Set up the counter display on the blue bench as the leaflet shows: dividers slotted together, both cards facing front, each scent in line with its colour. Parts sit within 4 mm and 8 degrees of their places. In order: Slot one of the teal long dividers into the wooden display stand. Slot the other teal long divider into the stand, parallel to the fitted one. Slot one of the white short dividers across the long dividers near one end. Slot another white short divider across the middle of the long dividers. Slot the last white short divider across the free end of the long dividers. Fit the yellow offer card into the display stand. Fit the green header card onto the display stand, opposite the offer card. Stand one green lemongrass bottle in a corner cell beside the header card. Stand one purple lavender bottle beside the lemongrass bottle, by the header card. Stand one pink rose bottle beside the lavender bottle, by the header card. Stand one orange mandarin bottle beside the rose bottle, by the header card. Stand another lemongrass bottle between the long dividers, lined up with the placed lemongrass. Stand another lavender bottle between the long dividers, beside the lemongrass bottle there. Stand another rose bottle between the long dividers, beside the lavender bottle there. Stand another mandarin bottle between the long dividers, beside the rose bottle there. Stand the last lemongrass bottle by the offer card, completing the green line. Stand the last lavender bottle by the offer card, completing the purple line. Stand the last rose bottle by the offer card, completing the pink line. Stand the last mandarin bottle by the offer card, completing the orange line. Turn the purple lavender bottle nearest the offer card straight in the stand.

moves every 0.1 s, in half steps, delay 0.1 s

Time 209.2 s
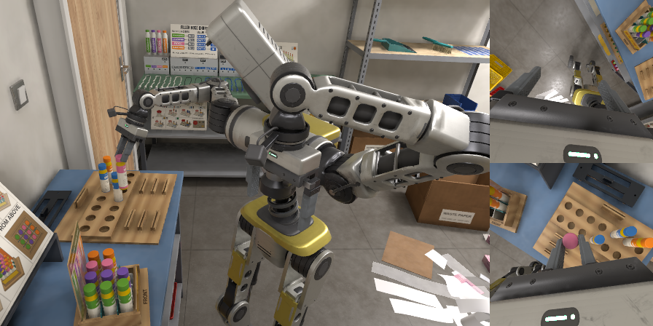C530 R404659515466587463427500568027e478615582 L521597378500600500432500574110e591560377

R508496386500490500500
R514496388500492500500e409494468
R520496388498490500500e411496462
R526496389498490500500e411496452
R532496391500490500500
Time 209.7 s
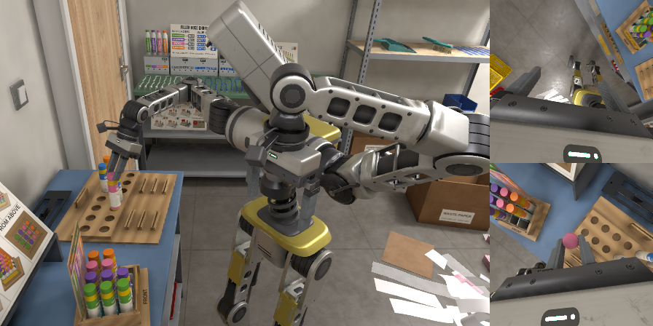C530 R408659485469587460421500561027e454613573 L521597378500600500432500574110e591561377

R540494393500490500500
R546496397500490500500
R552496401498490500500
R558496403498490500500
R560496403500490500500
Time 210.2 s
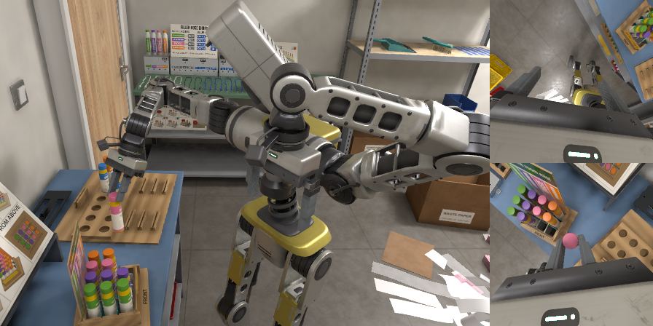C530 R421658458473586458416500554027e432609553 L521597378500600500432500574110e591561377

R560498403500492500500e438482387
R552506407e448488387
R542518411500496500500e460498391
R526538423e472512409
R509550438e485518428
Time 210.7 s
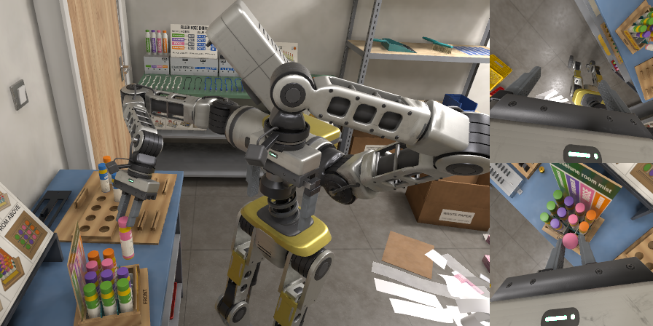C530 R433662434475587457413499550027e419608524 L521597378500600500432500574110e591561377

R499546458
R496534476
R496516490498500500500
hold
R498500502
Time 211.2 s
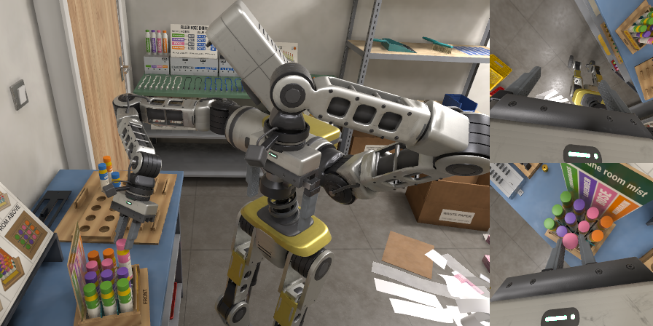C530 R432669428475586456413500550027e418612517 L521597378500600500432500574110e591561377

hold
R500500500
R498506500
R494514500
R496526500
R498534500
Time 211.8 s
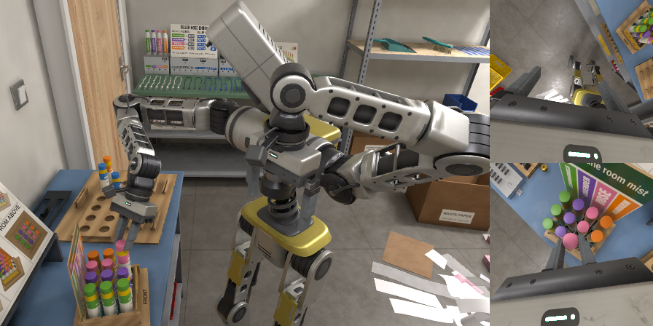C530 R431671428475586456413500550027e418613517 L521597378500600500432500574110e591561377

R500540500
R500540500
R502540500
R500534500
R500524500
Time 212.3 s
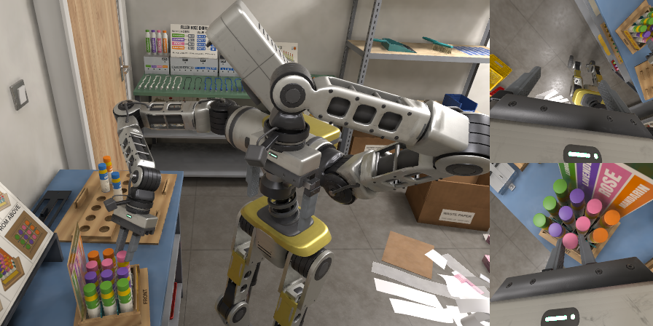C530 R432682428475586456413500550027e418618516 L521597378500600500432500574110e591561377

R500516500500500500510
R500508500500500500506
R500502500
hold
hold
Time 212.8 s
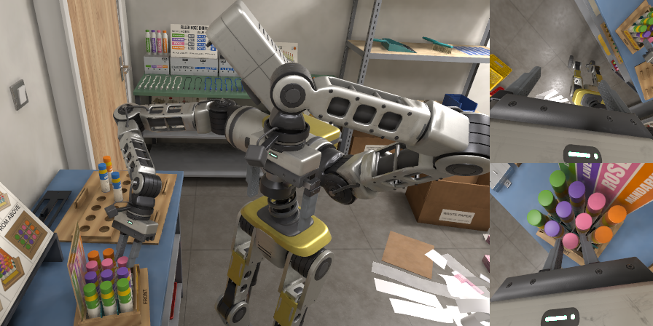C530 R431685428475586456413500550033e418619516 L521597378500600500432500574110e591561377

hold
R502486504e498484504
R504470512500500500511
R502456524
R497450540
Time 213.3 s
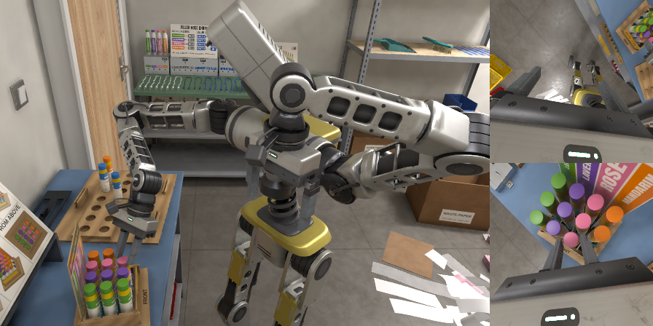C530 R432681429475586456413500550044e418616519 L521597378500600500432500574110e591561377

R483456564500502500500
R468472587502504500500
R458484599500506498500
R456488603500506498500
R456488605500506500500
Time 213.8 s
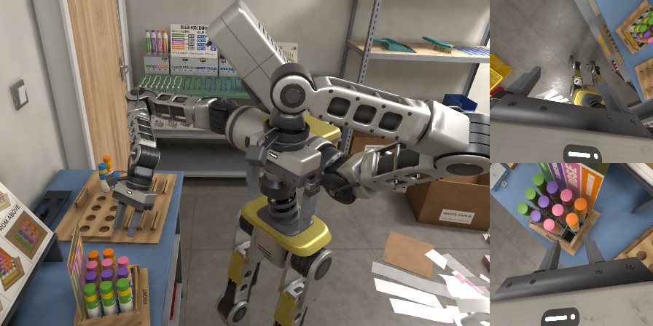C530 R425672450474587457415501553044e427612546 L521597378500600500432500574110e591561377

R456488605500508500500
R454492605500508500500
R454494605502508500500
R454494605502508500500e591502572
R454494605502506500500e587506558
